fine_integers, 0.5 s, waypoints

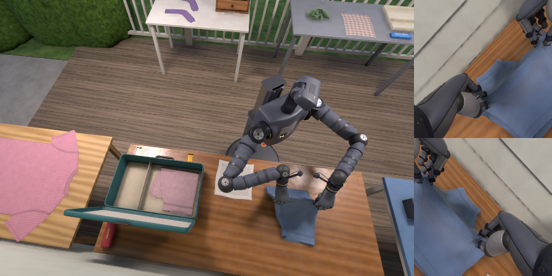R 433 -254 140, 3 -1 -100, 93 -38 3, 2, tips 15 32 125, 21 50 125, 2 48 126, -12 47 122, -28 49 110. L 555 -89 141, 2 -2 -100, -63 78 -3, 1, tips 15 -35 125, 22 -51 126, 4 -50 126, -13 -48 122, -28 -49 109. Base. Camera 441 -757 1392, -41 23 -88, 49 87 0
43296,-25426,13985,25832,17394,314,155,1509,3229,12491,2122,4974,12547,206,4793,12555,-1236,4736,12188,-2805,4899,10964,55489,-8876,14139,-10452,29496,-453,54,1547,-3522,12473,2196,-5112,12593,394,-5040,12604,-1271,-4761,12222,-2754,-4903,10937,0,0,0

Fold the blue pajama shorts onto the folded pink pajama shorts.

43225,-25430,14231,25832,17389,294,0,2013,7222,10590,1818,2775,11445,540,3693,11923,-1233,4805,12182,-2785,4937,10962,55515,-8735,14236,-10456,29490,-431,0,2000,-7317,10577,1865,-2857,11491,504,-3841,11945,-1258,-4782,12180,-2731,-4915,10932,0,0,-1
